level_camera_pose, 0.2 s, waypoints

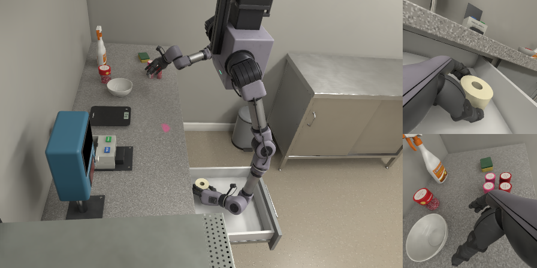R -199 988 1618, -64 68 -35, -14 34 93, 96, tips 15 -12 123, 26 105 124, 5 106 125, -16 106 122, -40 102 103. L 161 1247 983, -31 48 82, 95 18 25, 67, tips 15 -6 124, 24 -89 125, 5 -86 125, -12 -42 57, -28 -39 52. Base. Camera 1281, 8 67 74, 99 -13 0
R450747654436568465486534593096t500500500i500500500m500500500r500500500l500500500 L540812496469548582595518525067t500500500i500500500m500500500r500500500l500500500 B500500500

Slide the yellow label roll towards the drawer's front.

L544812496472548583596518523052t501492500i500503500m500503500r500500501
